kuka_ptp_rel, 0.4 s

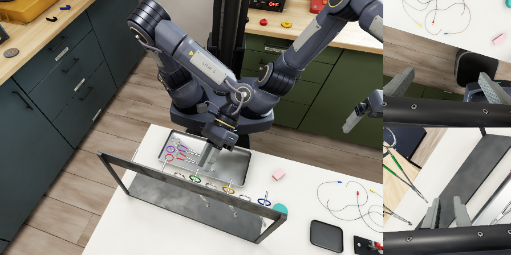R joints -31 30 22 108 -83 78 155, 477 -46 113, 73 -37 -57, -67 -51 -53, 22. L joints -5 3 -13 75 -19 98 -12, 383 379 218, 0 0 -100, 0 -100 0, 110. Torso joints 408. Camera 782 -28 730, -57 -9 -82, -12 99 -3

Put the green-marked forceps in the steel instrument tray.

R: PTP_REL {A1 -1.55, A2 3.62, A3 -4.57, A4 2.70, A5 -16.97, A6 -0.29, A7 -0.24}
